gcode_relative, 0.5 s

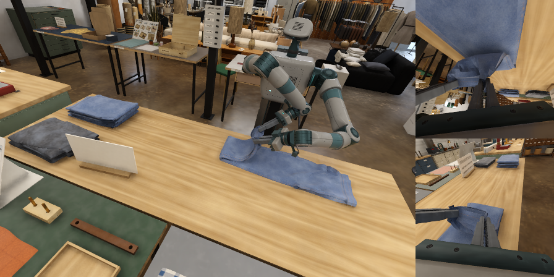R 472 -55 966, 38 -73 -57, -92 -30 -23, 5. L 589 -55 964, -37 -73 -58, 93 -29 -23, 8. Base. Camera 1508 -46 1617, -76 -24 -61, -36 93 8

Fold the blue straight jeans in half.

T1 G91 G1 X0.0 Y8.6 Z-9.5 A0.0 B0.0 C0.5 S4.5
T2 G91 G1 X-0.5 Y8.6 Z-9.6 A-0.7 B0.3 C0.0 S6.4
